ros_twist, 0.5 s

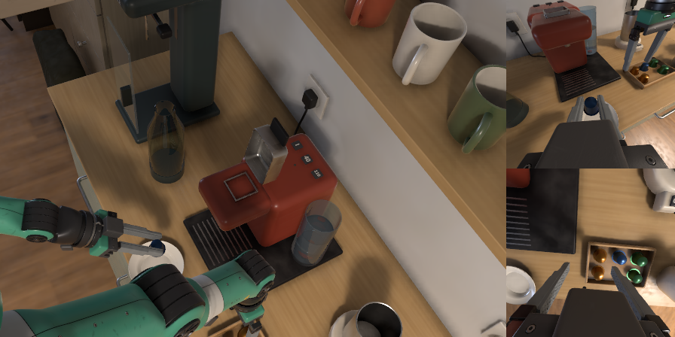R 380 -117 72, 0 0 -100, 0 -100 0, 80. L 293 88 117, 76 -28 -59, -35 -94 0, 25. Base. Camera 135 -366 1146, 35 43 -83, 87 -49 11

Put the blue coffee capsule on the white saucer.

right_twist: {linear: {x: 0.000, y: 0.000, z: 0.000}, angular: {x: 0.00, y: 0.00, z: 0.00}}
right_gripper: {position: 0.080}
left_twist: {linear: {x: -0.007, y: 0.001, z: -0.065}, angular: {x: 0.00, y: -0.01, z: -0.01}}
left_gripper: {position: 0.021}
cmd_vel: {linear: {x: 0.000, y: 0.000}, angular: {z: 0.000}}
